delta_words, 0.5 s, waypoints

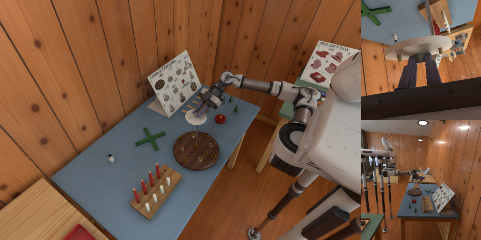R 84 721 742, -65 58 -49, 60 0 -80, 16. Base. Camera 990, 0 72 70, 100 0 0

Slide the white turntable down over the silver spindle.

R right 7 down 12 near 31 tipaway 0 close 16 B500500500
